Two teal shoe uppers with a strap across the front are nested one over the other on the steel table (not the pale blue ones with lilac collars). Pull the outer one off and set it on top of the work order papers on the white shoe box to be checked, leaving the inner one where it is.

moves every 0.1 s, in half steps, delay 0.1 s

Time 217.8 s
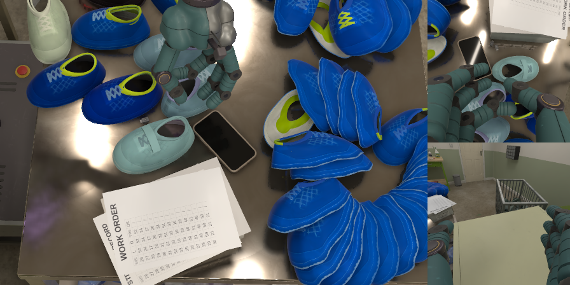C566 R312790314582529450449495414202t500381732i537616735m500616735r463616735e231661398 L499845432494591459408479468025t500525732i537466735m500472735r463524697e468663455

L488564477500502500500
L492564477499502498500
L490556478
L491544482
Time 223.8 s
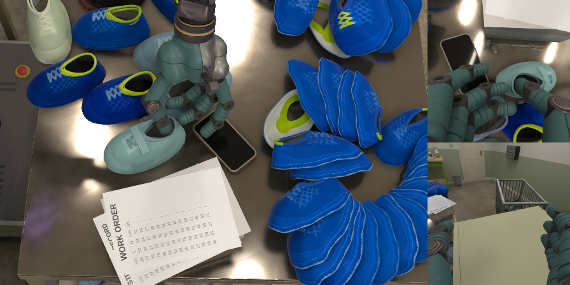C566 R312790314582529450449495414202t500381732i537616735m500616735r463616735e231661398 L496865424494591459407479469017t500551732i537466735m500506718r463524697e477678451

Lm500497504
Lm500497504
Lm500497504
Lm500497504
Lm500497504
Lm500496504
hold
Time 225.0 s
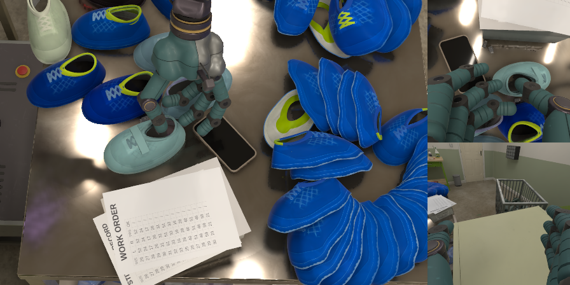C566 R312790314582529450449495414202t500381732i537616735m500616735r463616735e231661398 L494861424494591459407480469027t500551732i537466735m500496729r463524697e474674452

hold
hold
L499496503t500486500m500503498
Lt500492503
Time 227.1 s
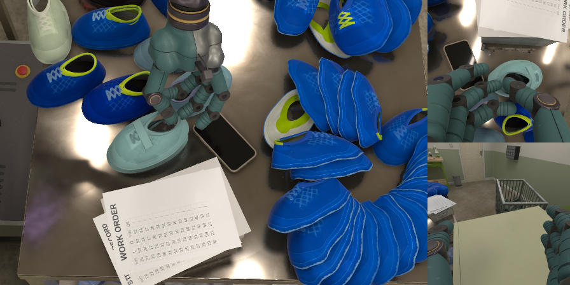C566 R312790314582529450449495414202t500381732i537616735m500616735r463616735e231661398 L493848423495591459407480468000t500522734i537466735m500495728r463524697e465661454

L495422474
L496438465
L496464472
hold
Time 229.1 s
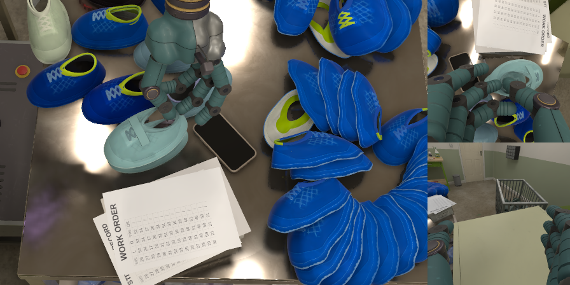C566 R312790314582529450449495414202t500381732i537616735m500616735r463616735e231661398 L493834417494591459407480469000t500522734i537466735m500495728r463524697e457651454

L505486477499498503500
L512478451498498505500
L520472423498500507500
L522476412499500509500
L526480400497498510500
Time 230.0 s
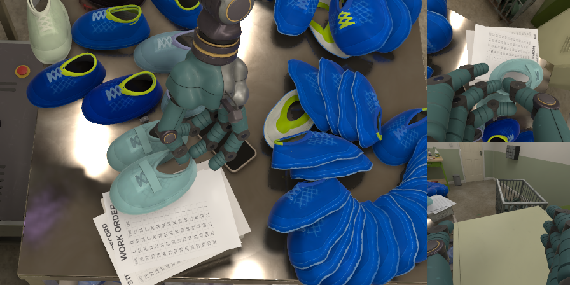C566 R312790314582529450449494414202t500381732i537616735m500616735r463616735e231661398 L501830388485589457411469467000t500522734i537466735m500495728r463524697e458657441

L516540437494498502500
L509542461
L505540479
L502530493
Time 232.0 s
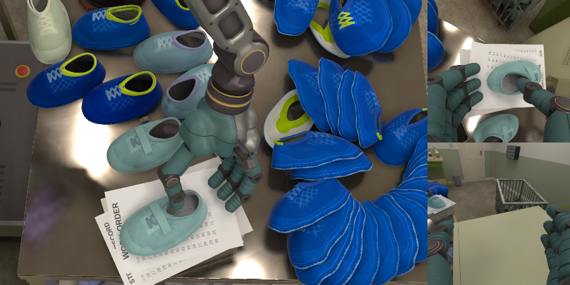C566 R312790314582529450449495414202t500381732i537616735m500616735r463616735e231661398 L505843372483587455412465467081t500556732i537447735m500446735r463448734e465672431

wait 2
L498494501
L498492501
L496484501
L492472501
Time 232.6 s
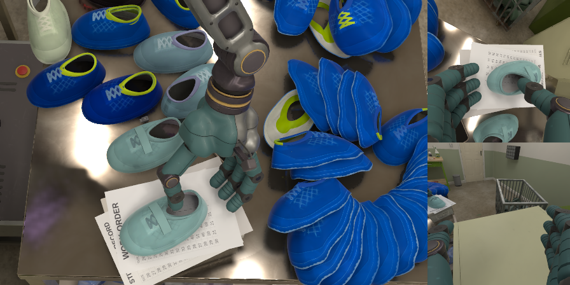C566 R312790314582529450449495414202t500381732i537616735m500616735r463616735e231661398 L505843372483587455412465467084t500557732i537445735m500445735r463445734e465672431

L490452501
L488432502
L484414510
L478400521
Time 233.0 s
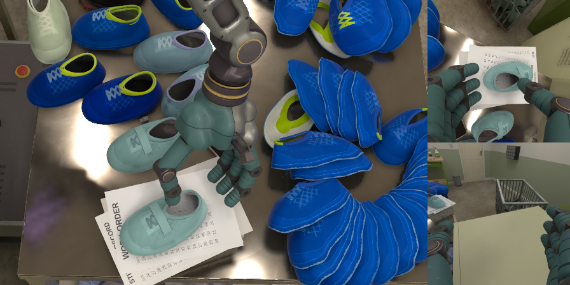C566 R312790314582529450450495414202t500381732i537616735m500616735r463616735e231661398 L504833372483587455412466467084t500557732i537445735m500445735r463445734e461665433

L467396533
L458400542
L447412555
L437422562
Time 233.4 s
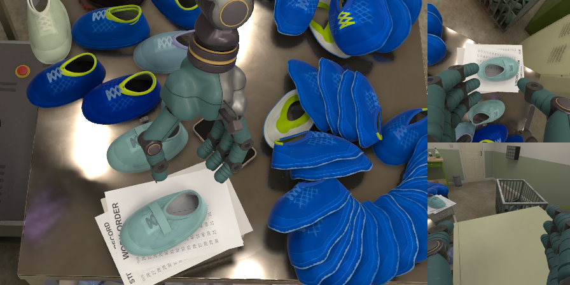C566 R312790314582529450450495414202t500381732i537616735m500616735r463616735e230661398 L497813379484588454412467466084t500557732i537445735m500445735r463445734e450649442

L431434569
L426446568
L441466555
L468484530
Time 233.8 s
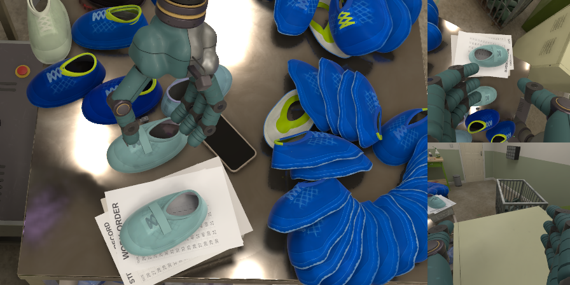C566 R312790314582529450450495414202t500381732i537616735m500616735r463616735e231661398 L483801392485588454412467466084t500557732i537445735m500445735r463445734e438636457

L491496510
R500498500
hold
hold
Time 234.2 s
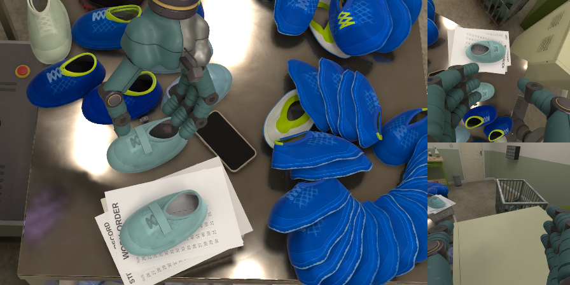C566 R312790314582529450450495414202t500381732i537616735m500616735r463616735e231661398 L481801394483588455412466467084t500557732i537445735m500445735r463445734e436634460

hold
L495494504
L495494504
hold
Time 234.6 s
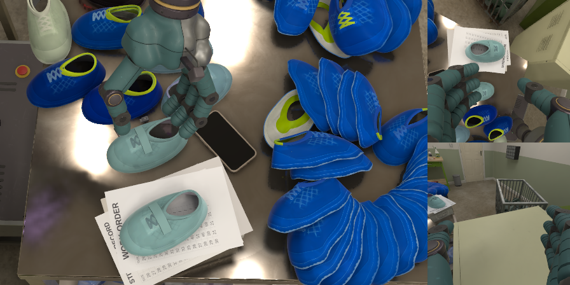C566 R312790314582529450449495414202t500381732i537616735m500616735r463616735e231661398 L481800394483588455412466467084t500557732i537445735m500445735r463445734e436634460

hold
hold
hold
hold
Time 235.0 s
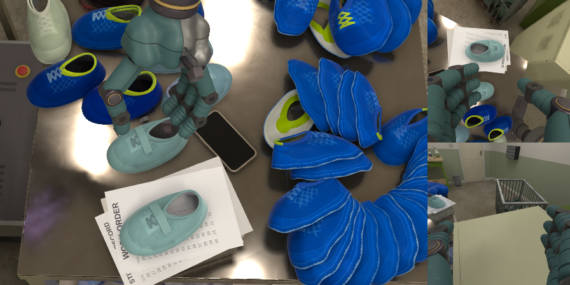C566 R312790314582529450449495414202t500381732i537616735m500616735r463616735e231661398 L481800394483588455412466467084t500557732i537445735m500445735r463445734e436634460

hold
hold
hold
hold
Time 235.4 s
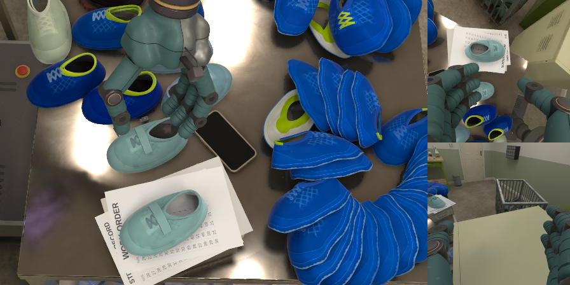C566 R312790314582529450449495414202t500381732i537616735m500616735r463616735e231661398 L481800394483588455412466467084t500557732i537445735m500445735r463445734e436634460

done
